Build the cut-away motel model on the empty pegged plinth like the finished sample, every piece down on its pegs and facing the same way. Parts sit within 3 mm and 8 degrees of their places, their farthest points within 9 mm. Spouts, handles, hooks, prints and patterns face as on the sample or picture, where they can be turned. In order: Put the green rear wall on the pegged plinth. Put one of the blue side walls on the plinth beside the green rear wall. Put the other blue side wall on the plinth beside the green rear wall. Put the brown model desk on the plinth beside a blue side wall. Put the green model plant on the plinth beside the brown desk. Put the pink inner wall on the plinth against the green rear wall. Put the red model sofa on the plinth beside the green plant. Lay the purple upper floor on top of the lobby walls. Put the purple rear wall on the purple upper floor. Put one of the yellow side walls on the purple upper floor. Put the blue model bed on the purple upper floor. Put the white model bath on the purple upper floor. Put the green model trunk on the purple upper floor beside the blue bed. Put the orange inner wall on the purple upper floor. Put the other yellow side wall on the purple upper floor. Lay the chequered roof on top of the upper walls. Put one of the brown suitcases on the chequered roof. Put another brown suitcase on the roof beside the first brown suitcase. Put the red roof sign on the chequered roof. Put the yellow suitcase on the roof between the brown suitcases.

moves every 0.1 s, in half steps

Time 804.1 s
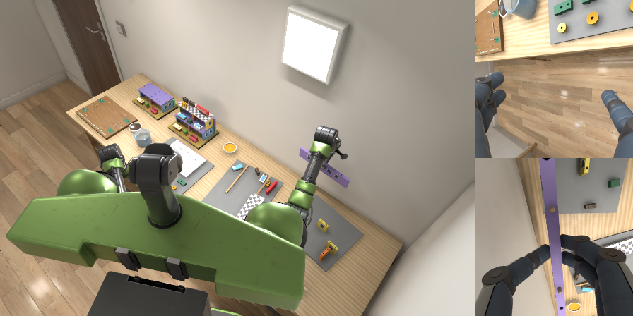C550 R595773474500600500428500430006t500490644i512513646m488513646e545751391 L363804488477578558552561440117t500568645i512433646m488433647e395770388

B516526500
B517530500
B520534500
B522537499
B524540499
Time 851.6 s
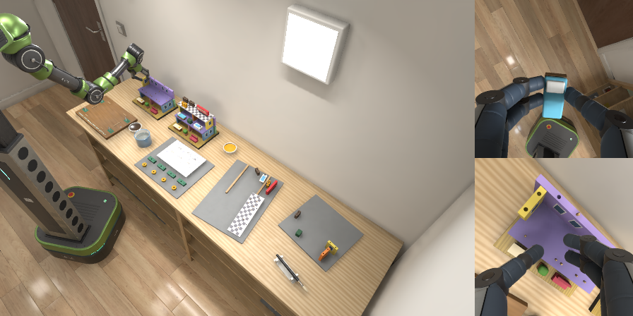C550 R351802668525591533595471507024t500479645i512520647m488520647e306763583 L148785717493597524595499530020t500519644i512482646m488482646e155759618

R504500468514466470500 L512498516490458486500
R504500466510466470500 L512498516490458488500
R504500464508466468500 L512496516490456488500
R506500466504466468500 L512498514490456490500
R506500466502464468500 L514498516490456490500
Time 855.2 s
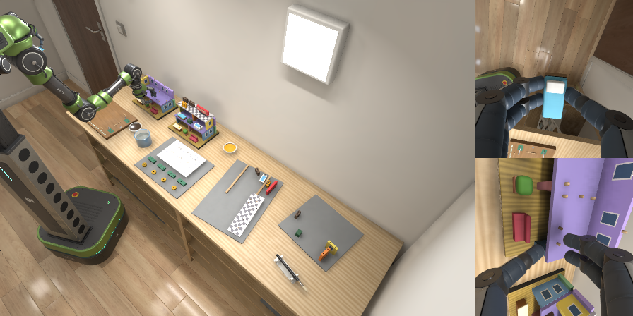C550 R366816638536583544539444573024t500479645i512520647m488520647e302773559 L170786728500600500552499585020t500519644i512482646m488482646e172752629

B499467445
B499462438
B499459432
B498455426
B498453421
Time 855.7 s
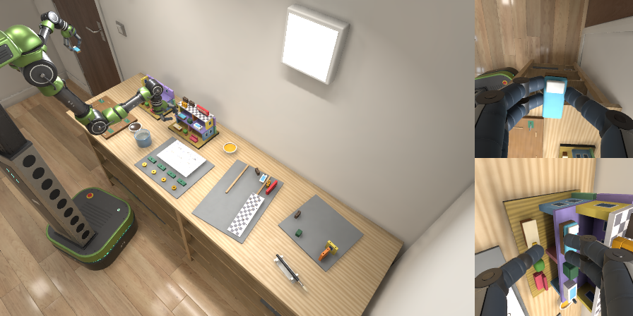C550 R408816594545583534556445562024t500479645i512520647m488520647e324773534 L239785728500600500571500571020t500519644i512482646m488482646e214752632

L502496494500500500500 B497450417
B498449415
B497448414
B498448414
B497449415
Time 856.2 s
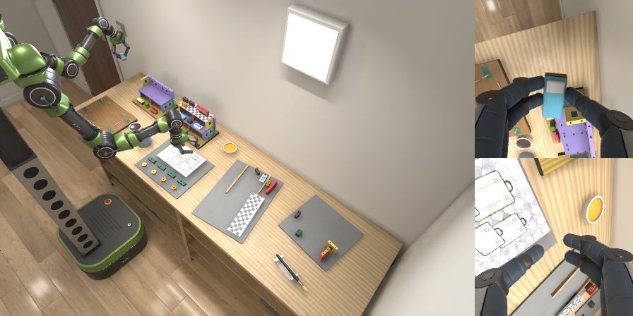C550 R442817527553583519572445542024t500479645i512520647m488520647e345773494 L321785705500600500589500546020t500519644i512482646m488482646e268752621

B498450417
B497452420
B498454424
B498458430
B499462437
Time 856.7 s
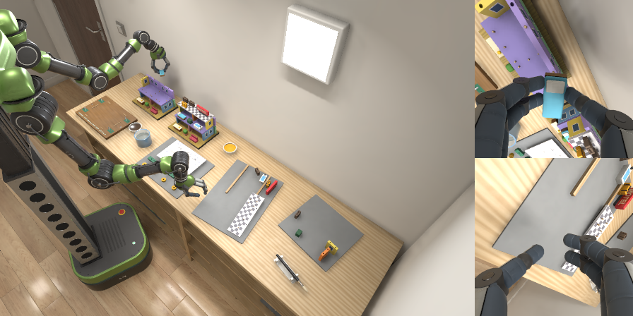C550 R455817458556583504581445521024t500479645i512520647m488520647e352773454 L388785662500600500598500520020t500519644i512482646m488482646e314752597

B499466444
B500471451
B500476460
L496500504 B500482470
B500488480
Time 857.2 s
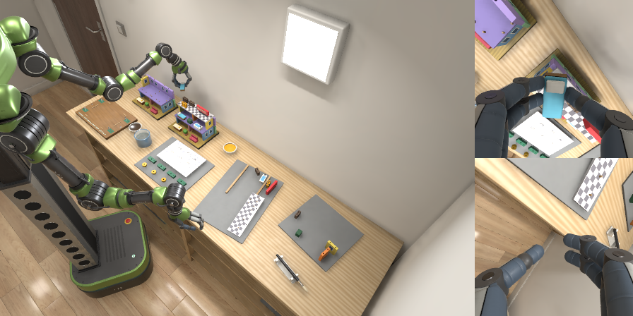C550 R453817417556583495583445507024t500479645i512520647m488520647e351773430 L420785629500600500600500504020t500519644i512482646m488482646e337752577

B500494489
hold
hold
hold
hold
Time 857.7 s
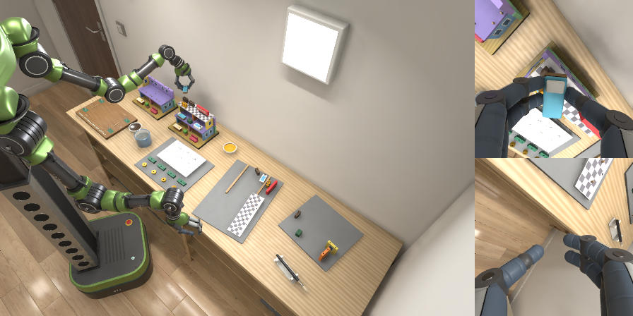C550 R452816413556583494583444506024t500479645i512520647m488520647e351773427 L423785626500600500600500502020t500519644i512482646m488482646e339752575

hold
L496496498
L480498510500496500500
L462498524500490500500
L436500542500482500500
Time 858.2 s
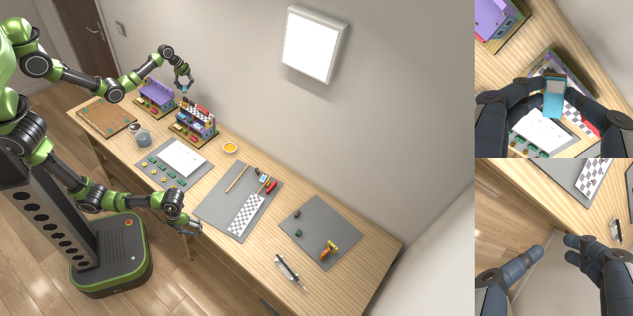C550 R452817412556583494583445506024t500479645i512520647m488520647e351773427 L421785627500600500600500504020t500519644i512482646m488482646e338753575

L416498554498476500500
L398500564498470500500
L388498568498468500500
L382498570500466502500
L382498570500466502500
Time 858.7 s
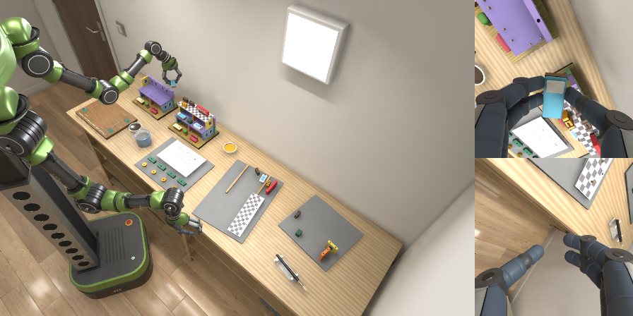C550 R452816413556583494583444506024t500479645i512520647m488520647e351773427 L401785641501600499597500524020t500519644i512482646m488482646e327758577

L382498568498464502500
L380500566498464502500
L380502564498464502500
L380506564500464502500
L380514562500464502500
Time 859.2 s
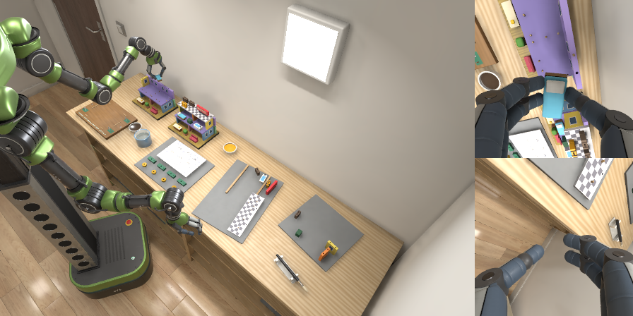C550 R452816413556583494583444506024t500479645i512520647m488520647e351773427 L376786655500600498587501549020t500519644i512482646m488482646e317761580

L382526558500464502500
L386542554498466502500
L394560548498468502500i500515495
L408582542500472502500
L426598534500478502500
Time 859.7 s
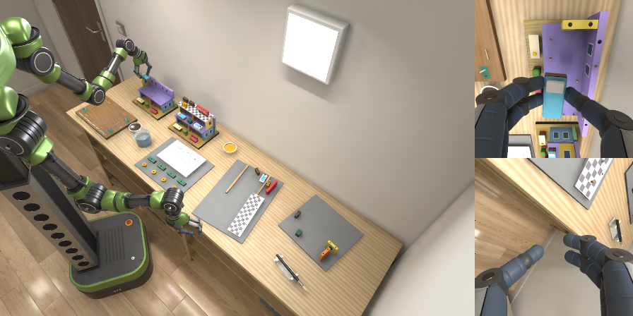C550 R452816413556583494583444506024t500479645i512520647m488520647e351773427 L353796667500600496573503568020t500519644i512482646m488482646e308764581

L448608522500484502500
L466606514
L482590504502496500500
L490568500
L496540498
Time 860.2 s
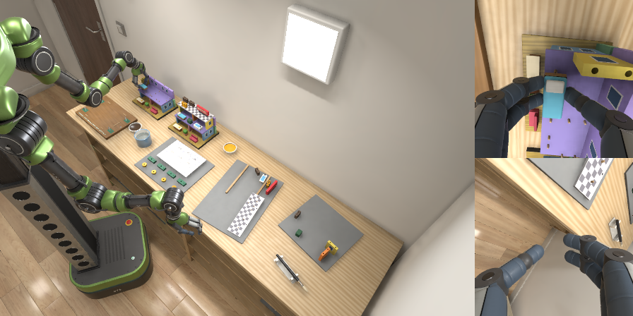C550 R452816413556583494583445506024t500479645i512520647m488520647e351773427 L346817670499600496568503574020t500519644i512482646m488482646e304765578

hold
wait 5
L500496498
hold
hold
L500502500502498498500
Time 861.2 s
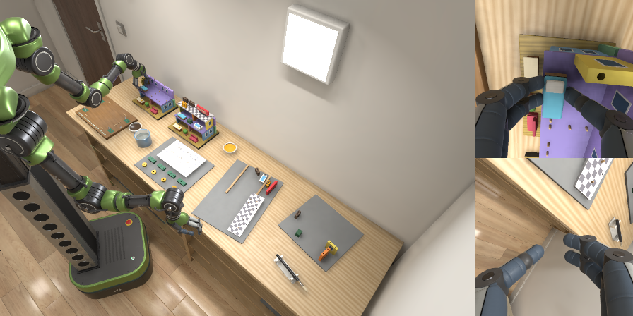C550 R452816413556583494583444506024t500479645i512520647m488520647e351773427 L346819670499600497568503574020t500519644i512482646m488482646e304766578

L500508500504498498500
hold
L498506498502500498500
L498506498
L498510498
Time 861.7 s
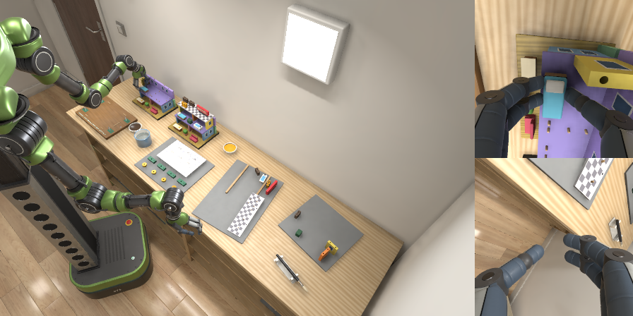C550 R452816413556583494583444506024t500479645i512520647m488520647e351773427 L346821671501600498567501574020t500519644i512482646m488482646e304766577

L498512498
L498516496
L498520496
L498522496t500482493i500517494m500518492
L496522496
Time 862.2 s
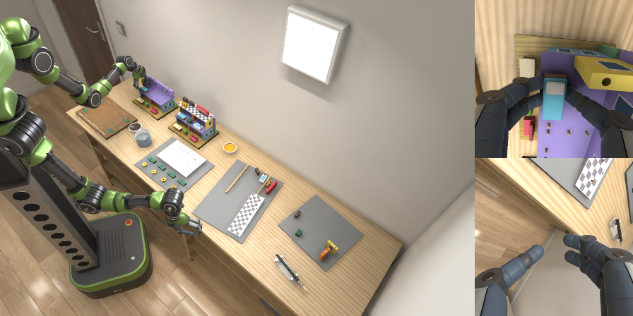C550 R452817412556583494583444506024t500479645i512520647m488520647e351773427 L346822671501600499567500574020t500519644i512482646m488483645e304766577

Lt500480492i500518493m500519492
Lt500478491i500519493m500520492
Lt500477490i500520492m500520492
Lt500476489m500521492
hold
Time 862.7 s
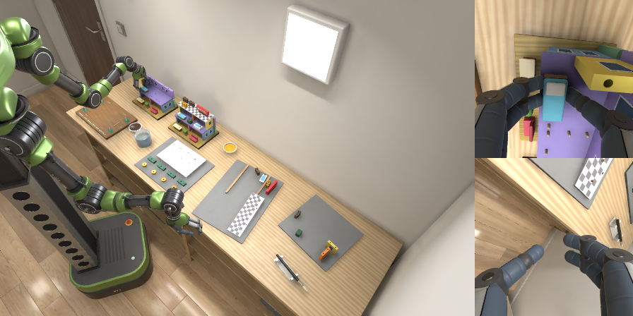C550 R452817412556583494583444506024t500479645i512520647m488520647e351773427 L346822671501600499567500574019t500519644i512482646m488483645e304766577

L498508498
L500498500
L500492502
L500488502
L498488500
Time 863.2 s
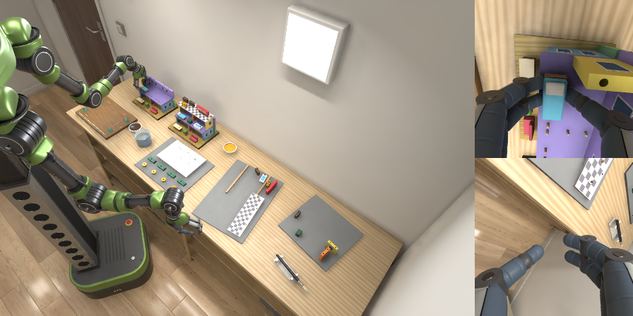C550 R452816413556583494583445506024t500479645i512520647m488520647e351773427 L346821671501600498567501574020t500519644i512482646m488482645e304766578

hold
hold
hold
hold
Lt500477490
hold
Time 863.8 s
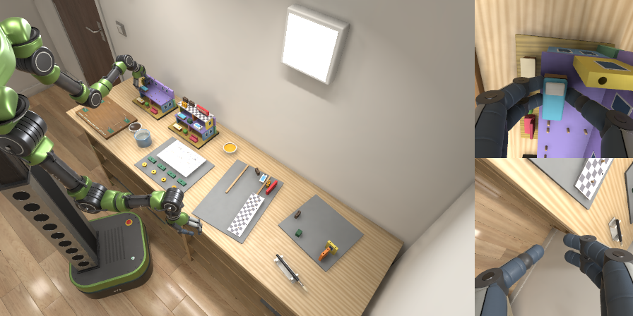C550 R452816413556583494583445506024t500479645i512520647m488520647e351773427 L346820671501600498567501574020t500519644i512482646m488483645e304766578

hold
L498500498498500498500
L496500496498502496500
L496502496498502496500
L496502498
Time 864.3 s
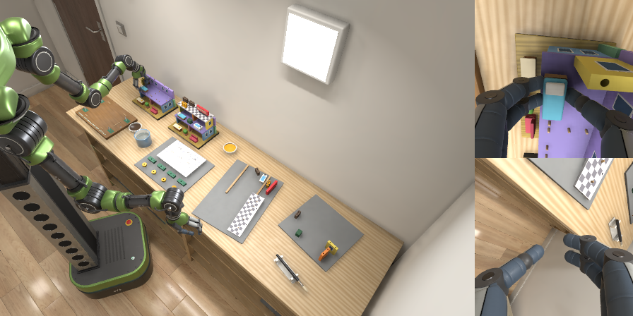C550 R452816413556583494583444506024t500479645i512520647m488520647e351773427 L346821671502600497568500574020t500519644i512482646m488483645e303766578

L498506498
L498508498m500520492
L498512498
L498516496
L498520496
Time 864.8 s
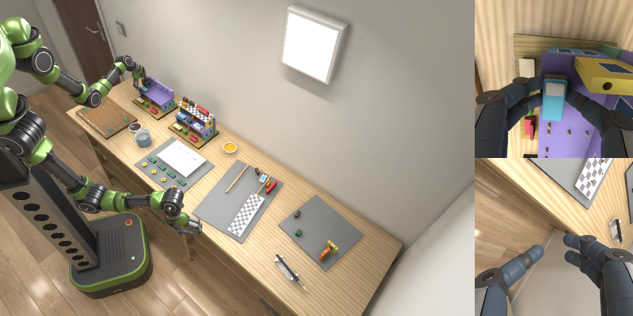C550 R452816412556583494583444506024t500479645i512520647m488520647e351773427 L346822671503600498568500574019t500519644i512482646m488483645e303766578

L498522494
hold
hold
hold
hold
hold
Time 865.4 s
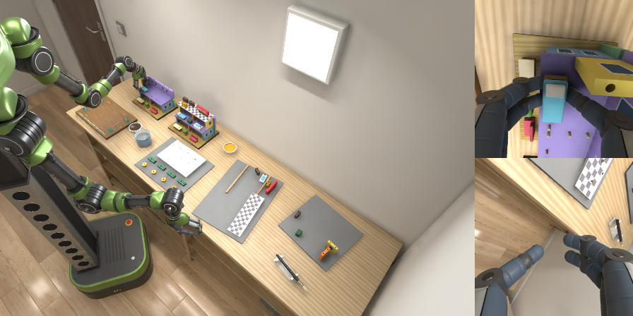C550 R452817412556583494583444506024t500479645i512520647m488520647e351773427 L346823671503600498568500573019t500519644i512482646m488483645e303766578

L498504498
L500494500
L500490502
L500488500498500500500
hold
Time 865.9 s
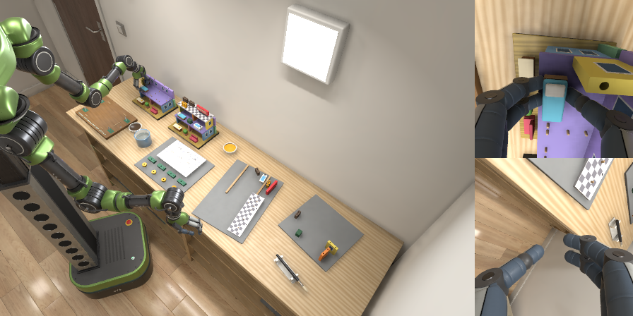C550 R452816413556583494583445506024t500479645i512520647m488520647e351773427 L346822671503600497568501573020t500519644i512482646m488482645e304766578

L496492498
hold
hold
hold
hold
hold
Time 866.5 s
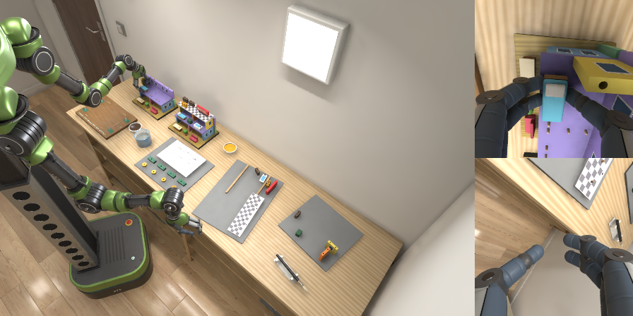C550 R452816413556583494583445506024t500479645i512520647m488520647e351773427 L346821671503600496568501573020t500519644i512482646m488482645e303765579

L498500494502500498500
L496502492
hold
L498502496
L498502498500500498500
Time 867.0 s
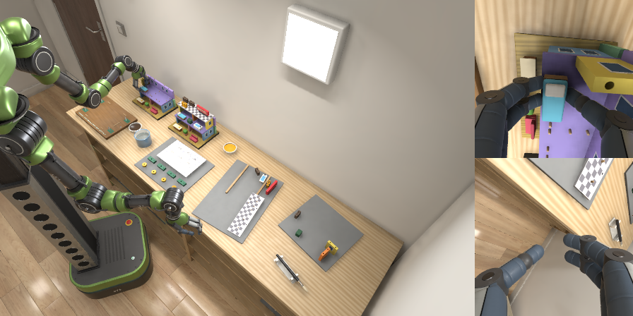C550 R452816413556583494583444506024t500479645i512520647m488520647e351773427 L345822671504600497568500574020t500519644i512482646m488482645e303766577

hold
hold
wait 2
L498500498
L498502498
L498504498
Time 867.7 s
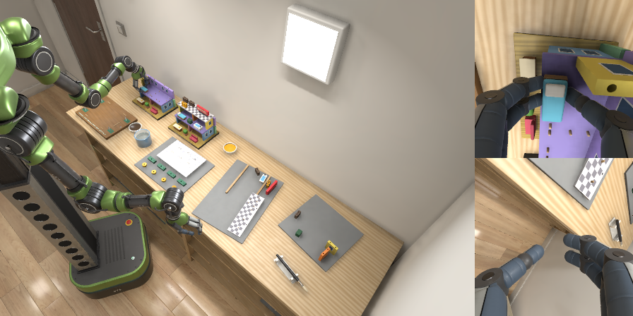C550 R452816413556583494583444506024t500479645i512520647m488520647e351773427 L345823670504600497568499573020t500519644i512482646m488482645e303766577

L498504498
L498504498
hold
hold
Lt500483494i500516494m500515495
Lt500494498i500506498m500505498
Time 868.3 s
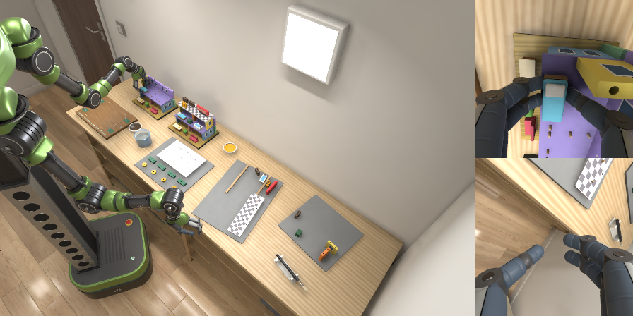C550 R452816413556583494583444506024t500479645i512520647m488520647e351773427 L345823671504600497568499573020t500519644i512482646m488482645e303766577

Lt500501500i500499500m500499500
Lt500502500i500498500m500498500
Lt500503500i500497500m500497500
Lt500504500i500496500m500496500
Lt500507500i500493500m500494500
